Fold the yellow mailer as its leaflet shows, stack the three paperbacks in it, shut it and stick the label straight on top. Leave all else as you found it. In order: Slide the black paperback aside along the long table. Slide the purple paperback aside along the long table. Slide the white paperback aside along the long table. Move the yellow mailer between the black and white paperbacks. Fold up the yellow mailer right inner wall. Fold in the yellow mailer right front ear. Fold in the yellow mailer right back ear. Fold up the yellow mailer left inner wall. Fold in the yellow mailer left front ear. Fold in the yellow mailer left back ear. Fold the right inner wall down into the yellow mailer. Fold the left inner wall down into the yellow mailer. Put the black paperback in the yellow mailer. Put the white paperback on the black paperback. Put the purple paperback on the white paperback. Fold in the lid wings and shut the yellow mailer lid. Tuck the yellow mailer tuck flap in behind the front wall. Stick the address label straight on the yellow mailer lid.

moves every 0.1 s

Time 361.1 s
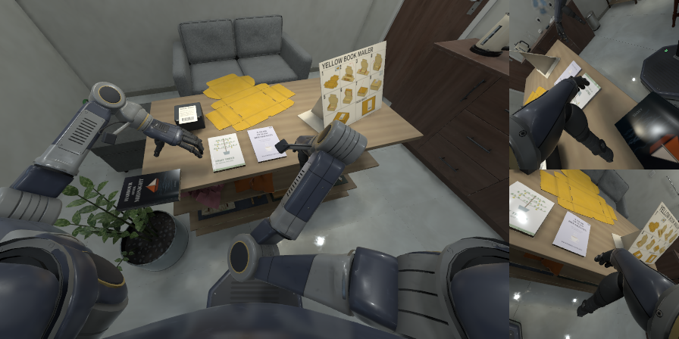C555 R540610333500600500500500600096t515488623i521606624m504606625r487607622l472604602e504606264 L437615344500600500400500500096t515529613i521377613m504377614r488376611l471380590e389580277 E500554

R502498503
R502496505501500501500e503500507
R503495507502499501500e505501509
R505495508e506501511
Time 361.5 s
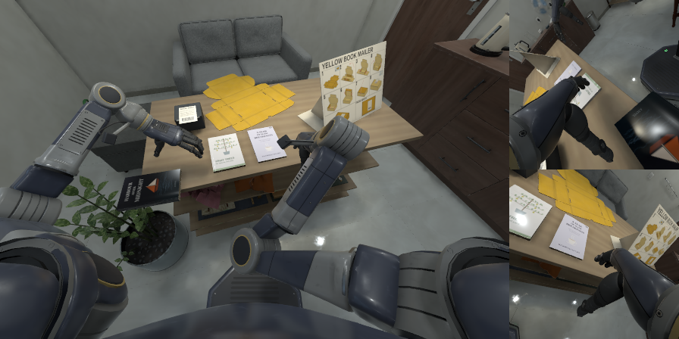C555 R541609337499600501499499600096t515488623i521606624m504606625r487607622l472604602e505606267 L437615344500600500400500500096t515529613i521377613m504377614r488376611l471380590e389580277 E500554

R506493510502500501500e507500513
R507492512502500501500e508500515
R508491513503499500500e509500517
R510491514503499500500e511500518
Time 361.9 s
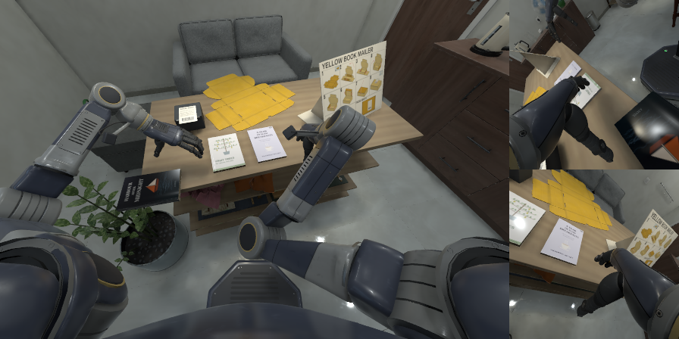C555 R544605343499600505498495600096t515488623i521606624m504606625r487607622l472604602e508606273 L437615344500600500400500500096t515529613i521377613m504377614r488376611l471380590e389580277 E500554

R511490515502499500500e514499520
R513489516502499500500e516499521
R516489516503499500500e518499522
R518489516503499499500e521500521
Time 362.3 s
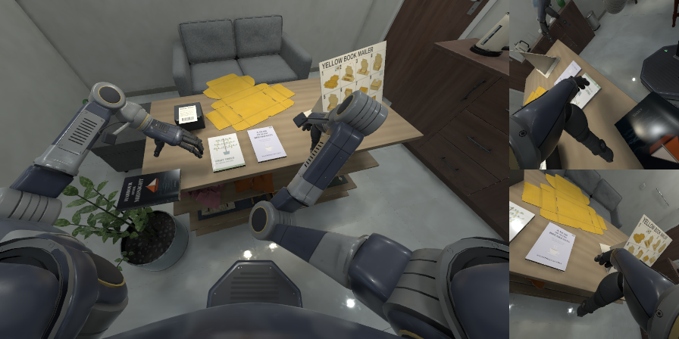C555 R550600350499600508496492600096t515488623i521606624m504606625r487607622l472604602e515605283 L437615344500600500400500500096t515529613i521377613m504377614r488376611l471380590e389580277 E500554

R521489516502499498500e525499522
R524489516501499498500e527499522
R526489515501499498500e530499522
R529491512500499498500e533499520
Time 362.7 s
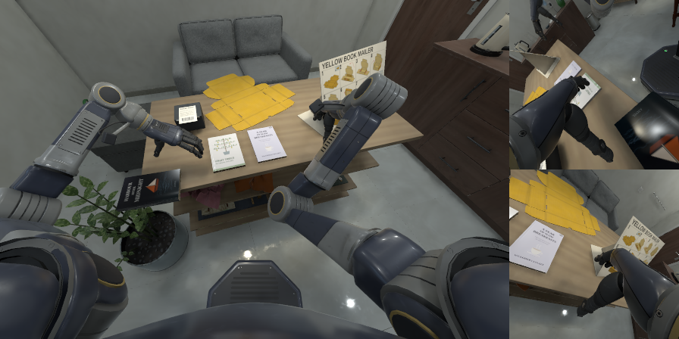C555 R559596357502600509495491599096t515488623i521606624m504606625r487607622l472604602e527605293 L437615344500600500400500500096t515529613i521377613m504377614r488376611l471380590e389580277 E500554

R532492510499500497500e535499517
R534493509499500497500e538499515
R537496506498500497500e541499513
R540498503496501496500e543498510
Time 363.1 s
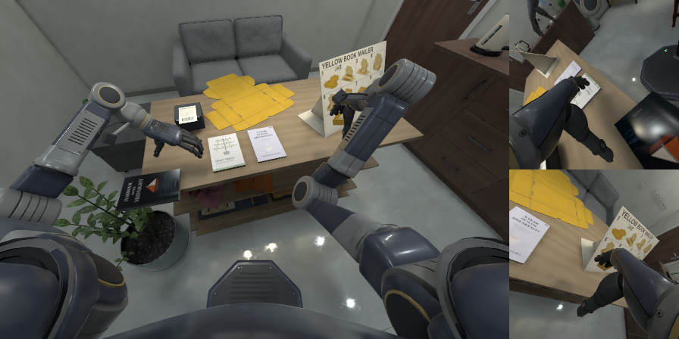C555 R574593361507600506494495600096t515488623i521606624m504606625r487607622l472604602e544604300 L437615344500600500400500500096t515529613i521377613m504377614r488376611l471380590e389580276 E500554

R543499500495501496500e545497507
R545502496494501497500e546498503
R547505492493502498500e547498499
R549507488492502498500e547498495
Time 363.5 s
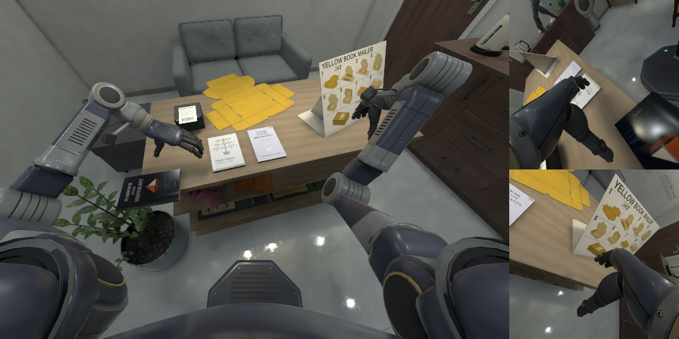C555 R593594360512599495496505600096t515488623i521606624m504606625r487607622l472604602e564603301 L437615344500600500400500500096t515529613i521377613m504377614r488376611l471380590e389580276 E500554

R550508483491502498500e547497491
R548509479491502499500e547497486
R546509477492500500500e546497482 L500499499
R542509475493497502500e543497478
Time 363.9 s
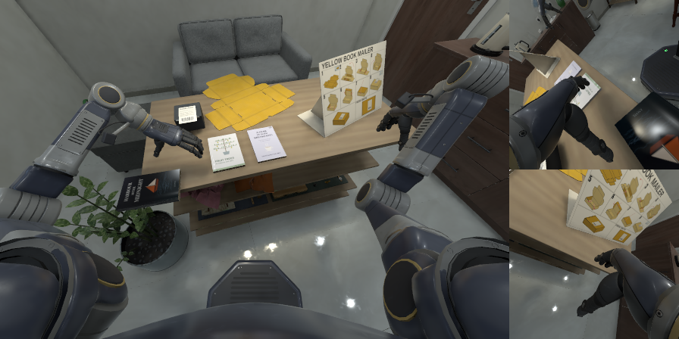C555 R617599350514597480497520598096t515488623i521606624m504606625r487607622l472604602e585602296 L437615344500600500400500500096t515529613i521377613m504377614r488376611l471380590e389580276 E500554

R537507473496493503500e541497474
R532505473499490503500e539497471
R526503473501487504500e536497468
R521501472503485506500e532496467
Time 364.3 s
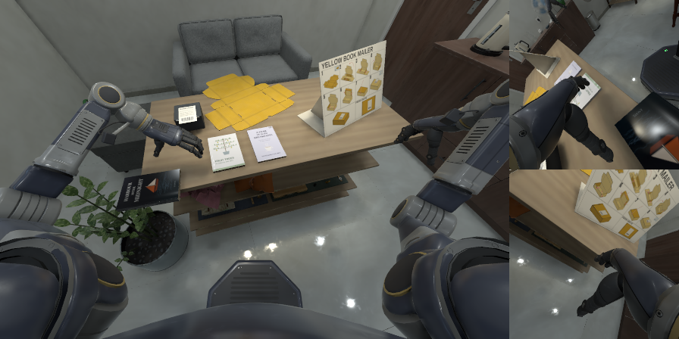C555 R629601340512597480482522596096t515488623i521606624m504606625r487607622l472604602e603601283 L437615344500600500400500500096t515529613i521377613m504377614r488376611l471380590e388580277 E500554

R516500472504484507500e528496466
R512500472505485507500e524496465
R510500471506486507500e520496464
R508499470507487507500e517496464
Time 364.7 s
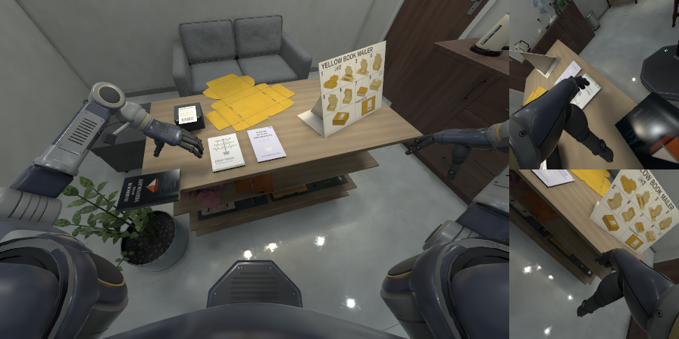C555 R636602326505599491456511589096t515488623i521606624m504606625r487607622l472604602e614599267 L437615344500600500400500500096t515529613i521377613m504377614r488376611l471380590e388580277 E500554

R506498470507488507500e515496464
R504498470507489508500e512496465
R503497470507490508500e509496466
R502497471508491508500e506497467
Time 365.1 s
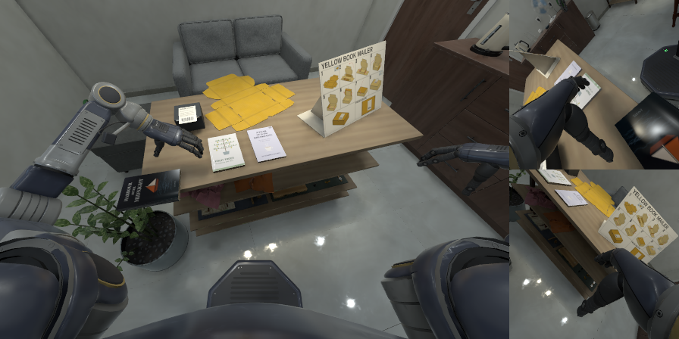C555 R637601315496600500443497582096t515488623i521606624m504606625r487607622l472604602e619598250 L437615344500600500400500500096t515529613i521377613m504377614r488376611l471380590e388580277 E500554

R501496472508493508500e504497469
R500496473508494508500e502497470
R499495475508494507500e500497472
R499495477508495506500e499497475
